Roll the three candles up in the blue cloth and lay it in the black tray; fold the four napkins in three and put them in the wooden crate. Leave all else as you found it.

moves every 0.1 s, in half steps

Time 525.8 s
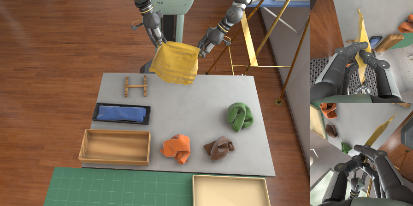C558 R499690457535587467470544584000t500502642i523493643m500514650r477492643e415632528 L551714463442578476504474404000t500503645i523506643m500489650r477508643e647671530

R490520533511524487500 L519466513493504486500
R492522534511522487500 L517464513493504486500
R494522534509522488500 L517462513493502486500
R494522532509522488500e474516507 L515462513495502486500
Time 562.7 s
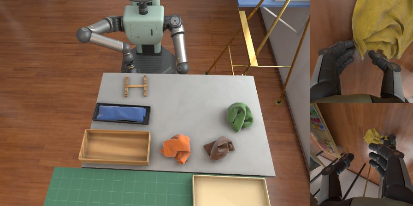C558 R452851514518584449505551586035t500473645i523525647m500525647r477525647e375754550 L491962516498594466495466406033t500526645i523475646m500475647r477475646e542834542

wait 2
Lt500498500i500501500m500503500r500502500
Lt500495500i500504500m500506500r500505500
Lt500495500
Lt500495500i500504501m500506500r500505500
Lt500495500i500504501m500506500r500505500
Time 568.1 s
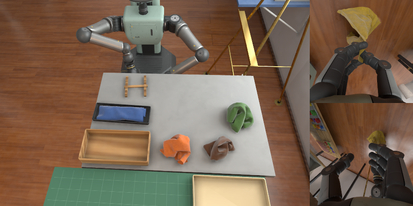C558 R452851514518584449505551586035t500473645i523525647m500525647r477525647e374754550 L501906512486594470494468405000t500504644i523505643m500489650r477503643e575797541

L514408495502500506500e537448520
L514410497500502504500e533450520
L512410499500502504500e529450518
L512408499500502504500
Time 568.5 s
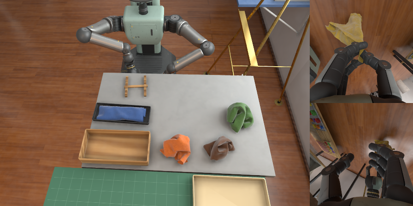C558 R452851514518584449505551586035t500473645i523525647m500525647r477525647e375754550 L504886511482594470494469405000t500504644i523505643m500489650r477503643e583786546

L510408499500502506500
L510410501500502506500
L508408504500502506500
L508408506498502508500
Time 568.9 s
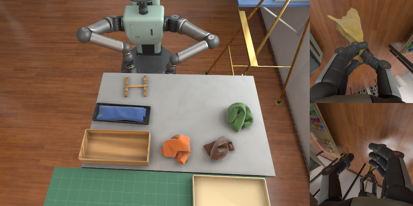C558 R452851514518584449505551586035t500473645i523525647m500525647r477525647e375753550 L506866511477593470494468405000t500504644i523505643m500489650r477503643e590777553

L506408506498502508500e528464536
L506408506500502506500e522460533
L506406506500502506500e520464533
L506408506500502508500e518472533
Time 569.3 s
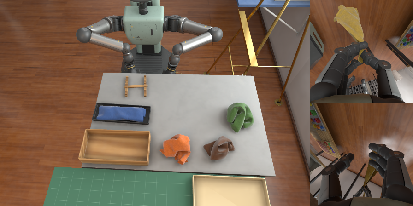C558 R452851514518584449505551586035t500473645i523525647m500525647r477525647e375754550 L508846512472591470494467406000t500504644i523505643m500489650r477503643e595769561

L506408506498502508500e518476533
L506408506498502506500e514476529
L506416506500504506500e509478526
L504424506500502506500
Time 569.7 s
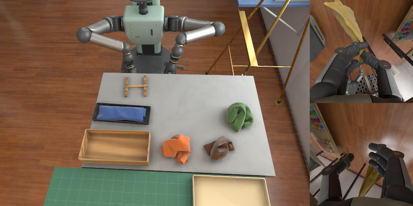C558 R452851514518584449505551586035t500473645i523525647m500525647r477525647e374754550 L509827513466589470494466406000t500504644i523505643m500489650r477503643e599764568

L504442504500502504500
L502458504500502502500
L500478502
hold
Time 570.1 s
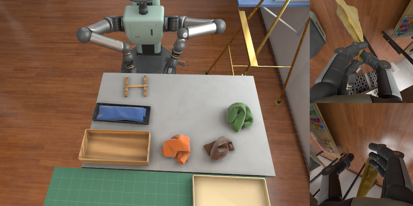C558 R452851514518584449505551586035t500473645i523525647m500525647r477525647e374754550 L510818514464589470494466406000t500504644i523505643m500489650r477503643e600762571

hold
hold
hold
hold
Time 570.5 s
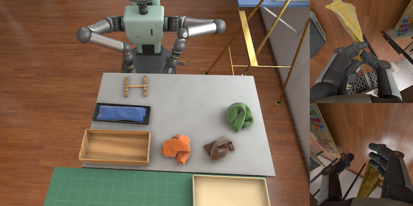C558 R452851514518584449505551586035t500473645i523525647m500525647r477525647e374754550 L510818514464589470494466406000t500504644i523505643m500489650r477503643e600762571

L498498502
hold
hold
hold
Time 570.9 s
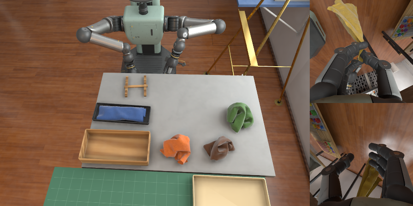C558 R452851514518584449505551586035t500473645i523525647m500525647r477525647e374754550 L510818514464589470494466406000t500504644i523505643m500489650r477503643e600762570

hold
hold
hold
hold
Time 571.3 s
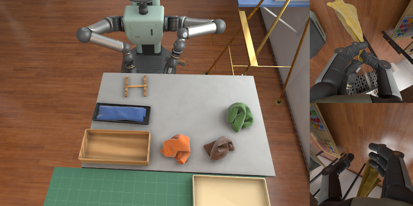C558 R452851514518584449505551586035t500473645i523525647m500525647r477525647e375754550 L510818514464589470494466406000t500504644i523505643m500489650r477503643e600762570

hold
hold
hold
R500496502 L498496502
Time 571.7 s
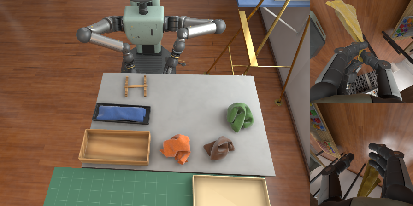C558 R452851514518584449505551586035t500473645i523525647m500525647r477525647e374754550 L510818514464589470494466406000t500504644i523505643m500489650r477503643e600762570

R500492502e500494500 L498492502e500492500
R498484500e500486498 L500484502e502484502
R498478500e500480498 L500476502e502478500
R500472502e500476498 L498472502e500474498
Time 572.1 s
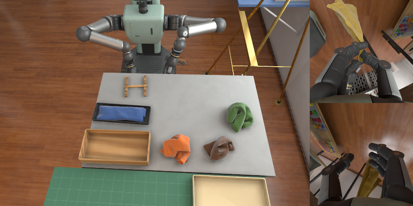C558 R452848514518584449505551586035t500473645i523525647m500525647r477525647e374751550 L510815514464588470494466406000t500504644i523505643m500489650r477503643e600759571

R500466502e500470498 L498466500e500468498
R500460502e500462500 L498460500e500462500
R498454500e498460502 L500454502e500462500
R498452500e498458502 L500452502e500462500
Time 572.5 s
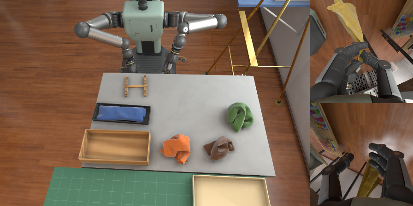C558 R452839514518584449505551586035t500473645i523525647m500525647r477525647e374743551 L510807514464588470494466406000t500504644i523505643m500489650r477503643e599751571

R500454500e498458500 L498454500e500460500
R500458502e500462500 L498456502e500460500
R500462502e500466498 L500462502e500464500
R498462502e500466498 L500462502e500464500
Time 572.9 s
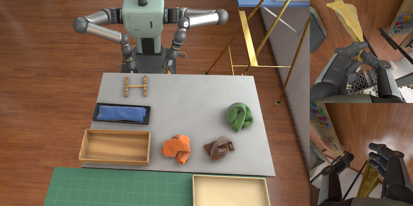C558 R452831514518584449505551586035t500473645i523525647m500525647r477525647e374734551 L510798514464588470494466406000t500504644i523505643m500489650r477503643e599742571

R500460500e500464498 L498460502e500464498
R500460500e500464498 L498460502e500462498
R500460502e500462498 L498460502e500460500
R498462502e500462498 L500460500e500462500
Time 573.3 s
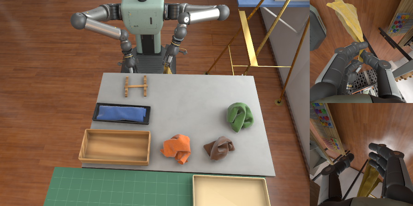C558 R452822514518584449505551586035t500473645i523525647m500525647r477525647e374725551 L510789514464589470494466406000t500504644i523505643m500489650r477503643e599734571

R498458502e500462500 L500458502e500462498
R500458502e500462500 L498458502e500462500
R500462502e500466498 L498462502e500464500
R498464500e500466498 L498464500e500466498
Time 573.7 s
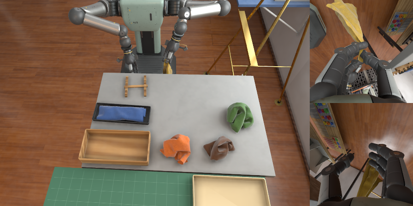C558 R452813514518584449505551586035t500473645i523525647m500525647r477525647e374717551 L510780514464589470494466406000t500504644i523505643m500489650r477503643e599725571

R498462500e498464498 L498462500e500464498
R500460502e500464498 L500460502e500462500
R500460502e500464498 L500460502e500462500
R500460502e500462500 L498458502e500462500
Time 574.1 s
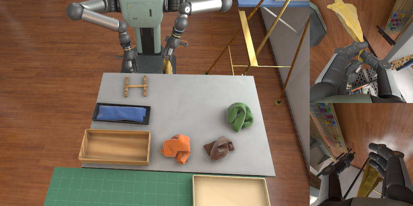C558 R452806514518584449505551586035t500473645i523525647m500525647r477525647e374709551 L510773514464589470494466406000t500504644i523505643m500489650r477503643e599717571

R498462502e500464500 L498462502e500464498
R498462502e500466498 L498462502e500464498
R498462500e498464498 L498460502e500462500
R500462500e500466498 L498462502e500464500
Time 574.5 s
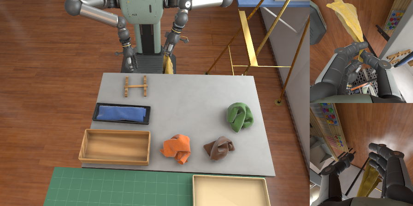C558 R452797514518584449505551586035t500473645i523525647m500525647r477525647e374700551 L510764514464588470494466406000t500504644i523505643m500489650r477503643e599709571

R500462502e500466498 L500462502e500466500
R498464502e500466498 L500462502e500466498
R498460502e500462500 L498460502e500462498
R500458502e500462500 L498460502e500462498
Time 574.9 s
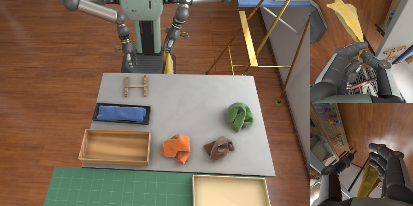C558 R452789514518584449505551586035t500473645i523525647m500525647r477525647e374692551 L510756514464589470494466406000t500504644i523505643m500489650r477503643e599701571

R500460502e500464498 L498460502e500462500
R498462502e500466498 L500460502e500462500
R498462502e500466498 L498460502e500464498
R500462502e500466498 L498462502e500464498
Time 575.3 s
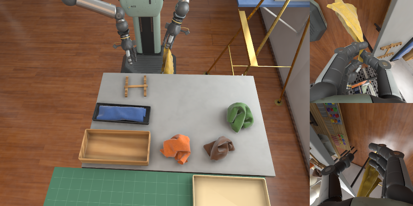C558 R452780514518584449505551586035t500473645i523525647m500525647r477525647e374684551 L510748514464588470494466406000t500504644i523505643m500489650r477503643e599693571

R500460502e500464498 L498460502e500462498
R498460502e500462500 L500458502e500462500
R498460500e500464500 L498460502e500462500
R498462502e500466498 L498462502e500464498
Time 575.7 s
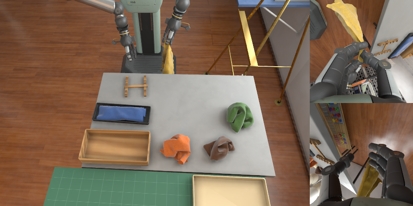C558 R452772514518584449505551586035t500473645i523525647m500525647r477525647e374676551 L510739514464589470494466406000t500504644i523505643m500489650r477503643e599684571

R500460502e500464498 L498460500e500462498
R500460502e500464498 L498460500e500462498
R498462502e500464498 L498462502e500464498
R498460502e500462498 L498460504e500462500
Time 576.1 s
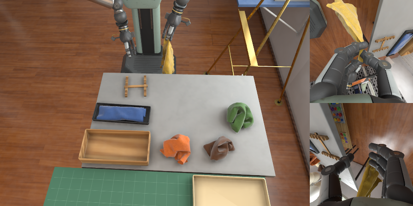C558 R452764514518584449505551586035t500473645i523525647m500525647r477525647e374667551 L510731514464588470494466406000t500504644i523505643m500489650r477503643e599676571

R498458502e500460500 L500458502e500460500
R500460502e500464498 L500460502e500462500
R500462502e500464498 L498460502e500462498
R498466500e500466496 L498464502e500464498
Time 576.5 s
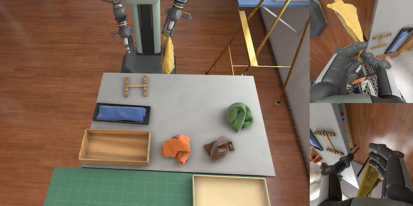C558 R452755514518584449505551586035t500473645i523525647m500525647r477525647e374659551 L510723514464589470494466406000t500504644i523505643m500489650r477503643e599667571

R498472500e500470494 L498472502e502466498
R498480502e500480496 L498480502e500476498
R498486504e500488498 L498486502e500488498
R500492504 L498490502e500494498
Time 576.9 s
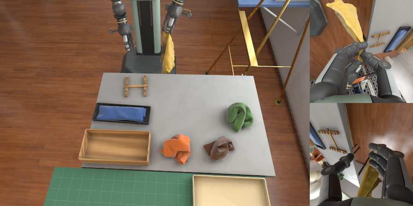C558 R452751514518584449505551586035t500473645i523525647m500525647r477525647e375654550 L510718514464589470494466406000t500504644i523505643m500489650r477503643e600662571

R500494502
hold
hold
R496494500502500494500 L496492500498500502500
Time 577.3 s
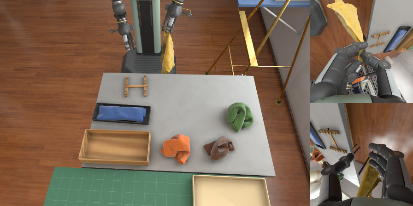C558 R452751514518584449505550586035t500473645i523525647m500525647r477525647e375653550 L510718514464588470494466406000t500504644i523505643m500489650r477503643e600662571

R492490498503500488500 L494486498
R486486497505500482500 L492478496498500502500
R482482495507500478500 L490472495496502502500
R480480493509500473500 L488468493496502504500
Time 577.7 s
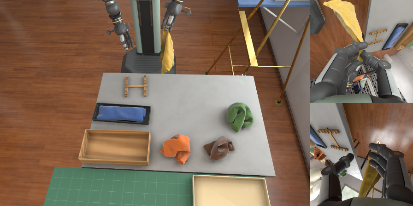C558 R450748513528583453511546588035t500473645i523525647m500525647r477525647e362658556 L509714512462587469494464407000t500504644i523505643m500489650r477503643e599661571

R480478493510500469500t500499500i500501500m500501500r500501500 L488466493496502504500
R480476493510498467500 L488464493496502504500
R479476491510498467500 L489464491496502504500
R479476491510500467500 L489464491496502504500
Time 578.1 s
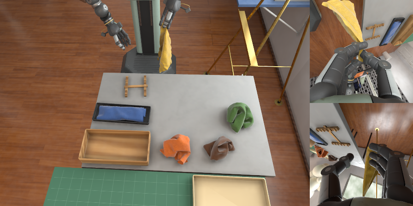C558 R445743510549577460522534592036t500472645i523526647m500526647r477526647e345667569 L506706510459585467494461408000t500504644i523505643m500489650r477503643e598659570

R480478493510500467500t500499500i500501500m500501500r500501500 L489464491498502504500
R480478493508500467500 L487464491496502504500
R479478491508500467500t500499500 L488466493496500504500
R479478491510500469500e472522540 L490466493496500504500
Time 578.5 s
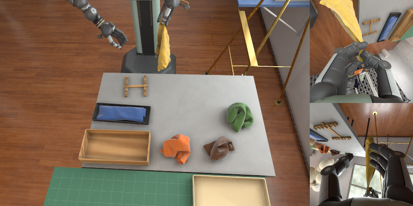C558 R441738508566566465529521593038t500472645i523527647m500527647r477527647e336675580 L503699508456583466494459409000t500504644i523505643m500489650r477503643e597657569

R480478493510498469500 L489466491496502506500
R482478493510498467500 L489464491496502506500e492486500
R481480491510500467500t500499500i500501500m500501500r500501500 L489464491496502504500
R483480489508500469500 L487462489496502504500
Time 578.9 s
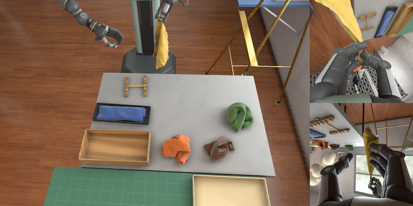C558 R437734506581551470531507595039t500471645i523527647m500527647r477527647e332680587 L501691505452580464494457410000t500504644i523505643m500489650r477503643e595654569

R487480487508498469500 L485462485496502504500
R495482482504494470500 L481458477
R501486478498490470500 L476454471
R507488474494486470500 L472450466
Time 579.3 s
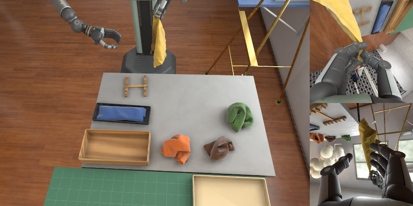C558 R436730502591532475526499596040t500471645i523528647m500528647r477528647e332685587 L496682499451579464494456411000t500504644i523505643m500489650r477503643e590650566

R510488471492486470500 L472448464
R510488471492488472500 L472452466
R511490475493488476500 L476456469
R509490483495490480500e518520467 L483466477
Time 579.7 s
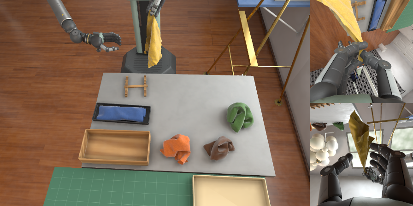C558 R438728496598513484517500599040t500471645i523528647m500528647r477528647e335691579 L490672491451579464494456410000t500504644i523505643m500489650r477503643e581643561

R507492490497494486500 L487476485
R504496496 L494486492
R504498500
hold
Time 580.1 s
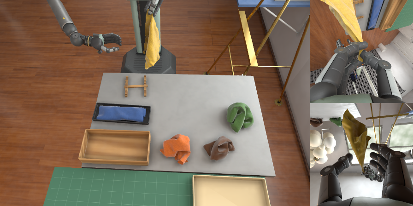C558 R439727495599509485515500599040t500471645i523528647m500528647r477528647e337692576 L488670489451579464494456410000t500504644i523505643m500489650r477503643e577641560

L502498504
R500498502
hold
L502498504
